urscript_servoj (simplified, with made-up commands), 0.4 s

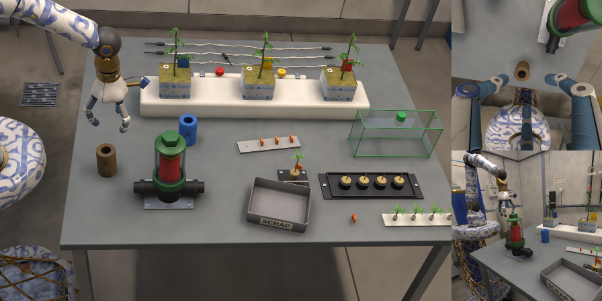R joints -26 6 -25 118 3 56 116, 422 16 222, 1 0 -100, -45 -89 -1, 69, tips 0 -42 146, 37 21 147, -37 22 147. Torso joints 588. Base. Camera 401 -1164 1326, 20 67 -72, 98 -19 9
servoj([-0.4516, 0.1068, -0.4342, 2.0542, 0.0552, 0.9779, 2.0261])
rq_move(131)
set_thumb([0.000, -0.042, 0.146])
set_index([0.037, 0.021, 0.147])
set_middle([-0.037, 0.022, 0.147])
set_torso([0.588])
set_base([0.000, 0.000, 0.0000])

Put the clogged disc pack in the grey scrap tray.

servoj([-0.4586, 0.1951, -0.3966, 2.2340, 0.1156, 0.7265, 2.0205])
rq_move(130)
